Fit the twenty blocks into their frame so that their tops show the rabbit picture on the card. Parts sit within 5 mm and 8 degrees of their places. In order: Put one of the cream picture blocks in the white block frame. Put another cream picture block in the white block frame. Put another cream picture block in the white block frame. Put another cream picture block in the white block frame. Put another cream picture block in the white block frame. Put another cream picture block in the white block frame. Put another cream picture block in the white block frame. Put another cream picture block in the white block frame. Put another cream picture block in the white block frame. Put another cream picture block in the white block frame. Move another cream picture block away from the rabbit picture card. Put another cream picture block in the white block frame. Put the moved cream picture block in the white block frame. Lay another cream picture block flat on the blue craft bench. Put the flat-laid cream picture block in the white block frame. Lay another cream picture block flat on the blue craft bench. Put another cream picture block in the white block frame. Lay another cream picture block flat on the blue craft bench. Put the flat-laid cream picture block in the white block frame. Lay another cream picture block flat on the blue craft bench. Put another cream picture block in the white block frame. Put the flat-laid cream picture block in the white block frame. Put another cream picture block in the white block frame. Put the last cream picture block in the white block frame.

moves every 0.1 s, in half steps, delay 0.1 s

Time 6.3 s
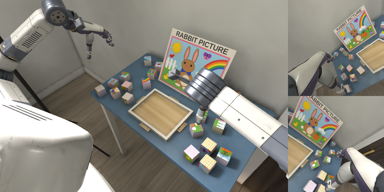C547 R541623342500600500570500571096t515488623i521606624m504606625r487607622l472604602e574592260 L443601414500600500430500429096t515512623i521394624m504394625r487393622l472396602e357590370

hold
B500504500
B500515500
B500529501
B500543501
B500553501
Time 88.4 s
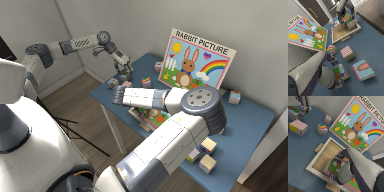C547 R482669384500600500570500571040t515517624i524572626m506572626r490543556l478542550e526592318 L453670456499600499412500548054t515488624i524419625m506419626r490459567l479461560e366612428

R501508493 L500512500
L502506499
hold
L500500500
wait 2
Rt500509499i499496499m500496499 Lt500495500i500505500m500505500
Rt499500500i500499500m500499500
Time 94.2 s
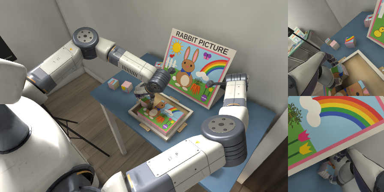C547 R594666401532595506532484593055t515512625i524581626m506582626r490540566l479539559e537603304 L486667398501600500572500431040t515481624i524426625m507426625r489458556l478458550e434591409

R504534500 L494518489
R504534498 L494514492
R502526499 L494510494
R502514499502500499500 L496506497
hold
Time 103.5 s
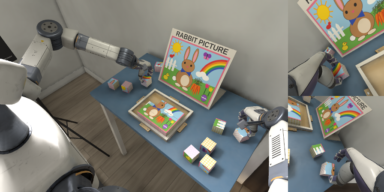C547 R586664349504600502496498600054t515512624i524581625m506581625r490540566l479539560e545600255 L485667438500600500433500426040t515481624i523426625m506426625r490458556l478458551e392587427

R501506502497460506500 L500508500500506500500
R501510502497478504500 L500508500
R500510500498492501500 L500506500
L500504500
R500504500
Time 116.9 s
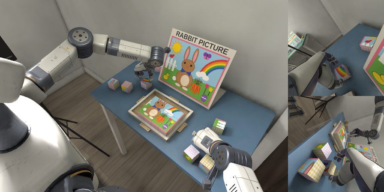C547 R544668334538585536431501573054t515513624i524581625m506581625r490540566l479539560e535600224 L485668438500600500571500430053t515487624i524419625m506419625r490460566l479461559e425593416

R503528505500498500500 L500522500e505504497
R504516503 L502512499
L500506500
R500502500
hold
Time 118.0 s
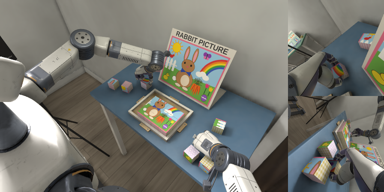C547 R545674335538585536431501572043t515517624i524576625m506576625r490540566l479539560e536600227 L485672438500600500571500430043t515483625i524424625m506424625r490460566l479461559e426595415

Rt500503500i500499500m500499500 Lt500497500i500501500m500501500
Rt501511498i499497499m500496498r500501498l500500498 Lt501489498i499503499m500504498r500500498l500500498
Rt502519496i499493498m500493497r500500497l501500497 Lt501481496i499507499m500507498r500500497
Rt502520496i499491498m500491497r500500497 Lt501480495i499509498m499509497l501500497
Rt501520496i499489499m500490498r500500497l501501497 Lt501480495i499511498m499511497r500500497
Rr500500497 Lt501481496r500500497l501499498
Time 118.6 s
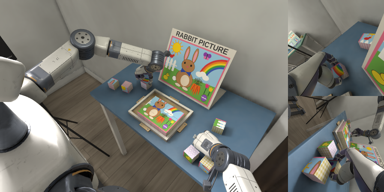C547 R545674335538585536431501572040t515519624i524575625m506575625r490540563l479539557e536600227 L485672438500600500571500430040t515480624i523425625m506425625r490460563l479461557e426595415

Rr500500497l500500498 Ll500500498
R500498500i499490498r500500497l500500498 L500496500r500500497l500500498
R500496500 L500490500
R500492500500502500500r500501497l500501498 L503472496500506500500r500499497l500499498
R500486500498504501500 L508450489500518500500
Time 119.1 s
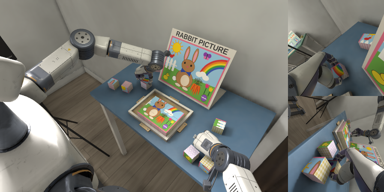C547 R545674335538585536431500572040t515519624i524574626m506574625r490540559l479540554e536600227 L485671438500600500571500430040t515481624i523426625m506426625r490460559l479460554e426594415

R501480502496506505500 L517434480500536500500
R500478504491512509500r500501499l500501498 L524432469500554500500r499499499l500499498
R500480509488520515500 L532446463500568500500e480452501
R502484512484528522500 L538468457500576500500e482460500
R505490513481534528500r499501499 L539486454500580500500r500499499e483472502
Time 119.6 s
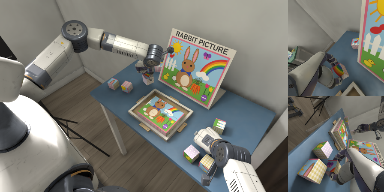C547 R545670335535590527439500579040t515519624i524574626m506574625r490542557l478541551e537597230 L491657432500600500538500407040t515481624i523426625m506426625r490459557l478459551e421583416

R507494517478540536500 L539496454500580500500e480484506
R507498517479544541500 L539498454500582500500e478490509
R507498517480548544500 L539500454498582501500e478494509
R506498515486548546500 L539500454500582500500e478494509
R507500514489548547500 L539500454499580498500
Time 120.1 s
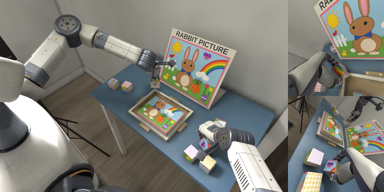C547 R545669338508600502470500595040t515519624i524574626m506574625r490542556l478542551e541594239 L500656421499600500470500405040t515481624i523426625m506426625r490458556l478458551e417580418

R509500513493548547500 L539498454499580498500
R509500513496548548500 L539500454499580498500
R508502511501548549500 L538500457499580498500e489510508
R507502510506548549500 L537500455499580498500e496510505
R508504507509548547500 L537500458500578500500e502514504
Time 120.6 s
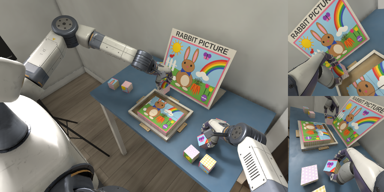C547 R546669342467594503511500599040t515519624i524574626m506574625r490542556l478542551e542597241 L510656409500600501416500446040t515481624i523426625m506426625r490458556l478458551e414582420

R507504505514548547500 L537500458498574501500e508524502
R506504506517548545500 L536500461497570499500e512526501
R503506505521548543500e485542463 L533500464497568499500
R503504505522544541500 L531500465499566498500
R502504504523540535500e481548460 L532500463499566498500
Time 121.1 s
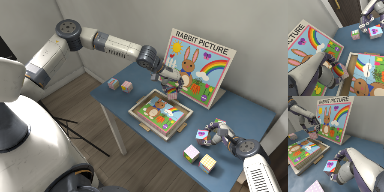C547 R546669345441573534550500587040t515519624i524574626m506574625r490542556l478542551e539605234 L519656400500600500400500504040t515481624i523426625m506426625r490458556l478458551e417589420

R502504504521534527500 L532502463499566498500
R500506500516526521500e483540473 L532502463500568500500
R501506502512518514500 L531510465500566500500
R500508500509512509500 L528520467501560497500
R500508500 L521534475501546497500
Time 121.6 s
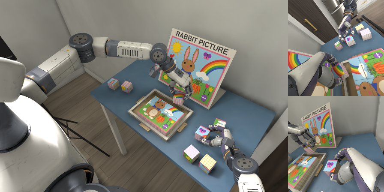C547 R546670346439555557569500573040t515519624i524574625m506574625r490542556l478542551e536614228 L526657391500600500417500556040t515481624i523426625m506426625r490458556l478458551e429603414

R498508501e495516496 L513542486500528500500
R498506501501502502500 L506540494500512500500
L501528497500504500500t500480495r500499500
R500500500500500500500 L499514498
hold
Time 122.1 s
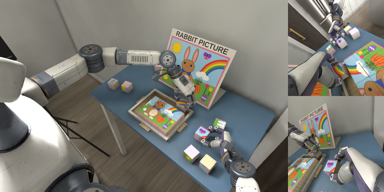C547 R546671346440553560570500571040t515519624i524574625m506574625r490542556l478542551e535616228 L529665388500600499428501570040t515481624i523426625m506426625r490458556l478458551e433610411

L500502500
hold
hold
R500506500501500502500 L501500488
R499514498e496520502 L500502479501500502500
R499518498500500504500 L500504475499500503500
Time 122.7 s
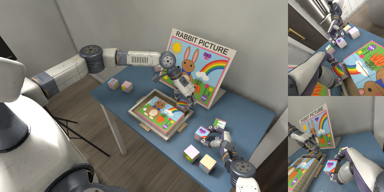C547 R546672346439553559570500571040t515519624i524574626m506574625r490542556l478542551e535617228 L529666387500600500428500570040t514481624i523426625m506426625r490457556l478458551e433610410

R501518497 L500504482
R502512499
R501508502 L499504498
L501508502
R500502500 L503514501
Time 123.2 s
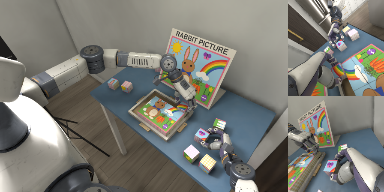C547 R546675346438552559570501571040t515519624i524574625m506574625r490542556l478542551e535620228 L529667384499600499428500570040t514481624i523426625m506426625r490457556l478458551e434610410

L504516498
L504516498
L503514496t502480496e507500496
L503510496
hold
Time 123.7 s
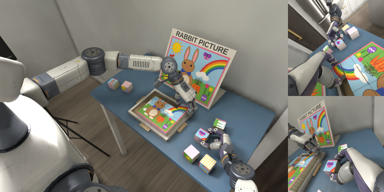C547 R546675346438552559570501571040t515519624i524574625m506574625r490542556l478542551e535620228 L529671383499600499428500569040t514481624i523426625m506426625r490457556l478458551e435612409

hold
Rt502515498i500493499m499492498r500501500 L501504497t501484497i500507499m500507498
Rt501505499i500498499m500497499r500501500e496508497 L501502497t500495500i500502500m500502500
Rt500499500i500501500m500501500r500499500 Lt500501500i500499500m500499500
Rt500497500i500503500m500503500r500499500 Lt500503500i500497500m500497500
Rt500496500i500505500m500505500 Lt500504500i500494500m500494500
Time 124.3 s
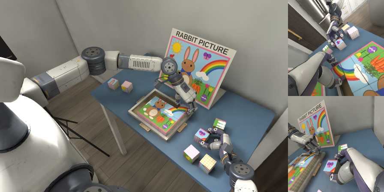C547 R546675346438552559570501571043t515517624i524575625m506575625r490542556l478542551e534621228 L530671383499600499428500569043t514484625i523426625m506426625r490457556l478458551e435612409

Rt500494500i500507500m500507500r500499504l500499503 Lt501504500i500494500m500494500r500501502l500501504
Rt500496500i500504500m500504500 Lr500502506l500501503
Rt500498500r500499507l501498506 Li500498500r500501504l501502506
Rl501499503 Lt501500500l500501503
Rr500500504 Lr500500502l500500503
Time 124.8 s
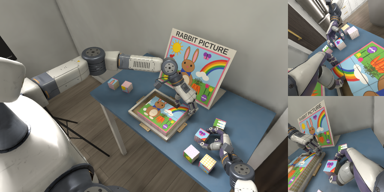C547 R546675346438552559570501571054t515512624i524581625m506581625r490541560l478540554e534621228 L530671383499600499428500570053t515488624i523420625m506420625r490459561l478460555e435612409

Rr500500502l500500502 Lt500499500l500500502
Rr500500502e496508497 Lr500500502
R500498500r500500502 Lr500500502
R500494500l500500502 L500492500r500500502l501500501
R500486500499498498500 L500482500r500500502
